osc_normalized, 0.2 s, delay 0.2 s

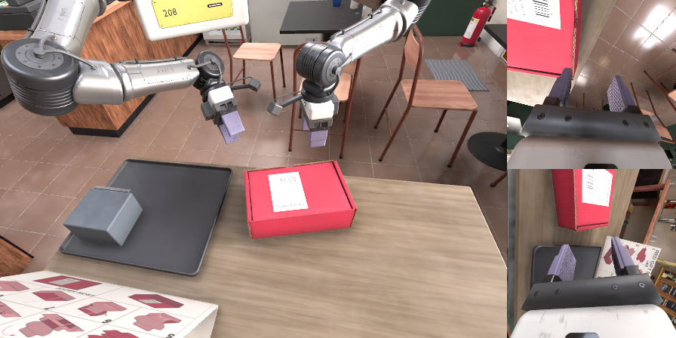R 403 22 1031, 77 18 -61, 60 14 79, 60. L 444 216 1011, 4 -1 -100, -99 16 -4, 60. Camera 917 -16 1434, -68 10 -72, 23 97 -8

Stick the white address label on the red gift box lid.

[-0.001, 0.001, 0.000, 0.000, 0.000, 0.000, -0.28, -0.165, 0.203, 0.067, 0.000, 0.000, 0.000, -0.28]
